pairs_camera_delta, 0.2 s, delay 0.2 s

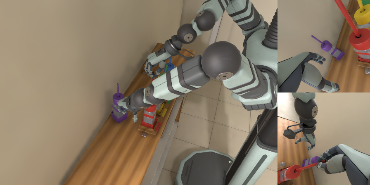R 60 -69 899, -9 71 70, -99 4 -17, 0, tips 13 34 104, 20 45 105, 5 47 105, -8 35 51. L -42 90 936, -3 73 68, 62 55 -56, 70, tips 13 2 105, 20 -81 106, 5 -81 106, -8 -34 55. Base. Camera 875, 2 -73 -68

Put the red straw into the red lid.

R: position x=+0 y=+6 z=+6 rotation rx=+0.1 ry=-0.3 rz=+0.3 thumb thumb_x=+0 thumb_y=+5 thumb_z=-2 index index_x=-1 index_y=-2 index_z=-1 middle middle_x=+0 middle_y=-2 middle_z=-1 ring ring_x=+0 ring_y=+0 ring_z=+0 | L: position x=+0 y=+0 z=+0 thumb thumb_x=+0 thumb_y=+0 thumb_z=+0 index index_x=+0 index_y=+0 index_z=+0 middle middle_x=+0 middle_y=-1 middle_z=+0 ring ring_x=+0 ring_y=+0 ring_z=+0 | base forward=+0 left=+0 turn_left=+0.0
